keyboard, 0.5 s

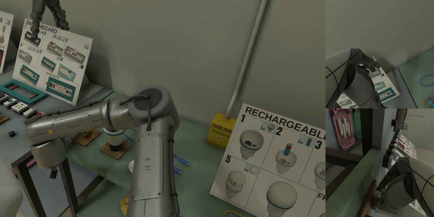R -291 629 664, 41 48 77, -88 0 47, 3, tips 16 36 134, 17 64 136, 7 47 77, -11 44 68. L -328 275 742, 0 100 0, -37 0 -93, 104, tips 9 10 133, 25 -112 135, 6 -113 135, -11 -113 131. Base. Camera 651, 5 59 80, 100 -8 0

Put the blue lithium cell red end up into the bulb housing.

R> d3 r21 s1 k1 e2 j3 x3 thumb -1 -13 6 index -3 12 7 middle 0 0 -4 ring 0 1 -5
